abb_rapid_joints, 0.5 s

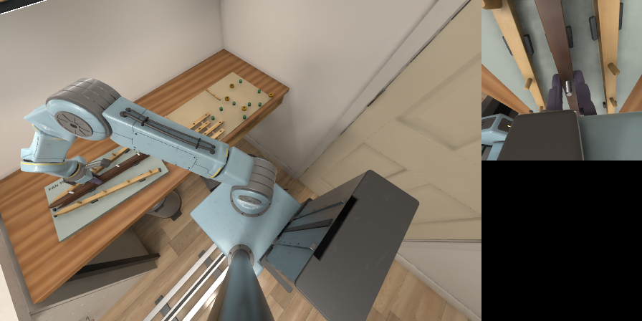R joints -29 55 18 77 -36 60 -46, 545 388 929, 1 0 -100, 99 -13 1, 17. Torso joints 580. Base. Camera -17 140 1546, 30 -32 -90, -72 -69 0
MoveAbsJ [-28.5,54.9,18.5,77.0,-35.9,59.6,-46.1], vmax, fine, tool0;
g_MoveTo 17.1;
Set_torso [580.3];
Set_base [0.0,0.0,0.0];

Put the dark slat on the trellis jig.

MoveAbsJ [-25.2,59.6,22.4,69.8,-33.2,70.5,-56.0], vmax, fine, tool0;
g_MoveTo 0.0;
Set_base [0.0,0.1,0.0];
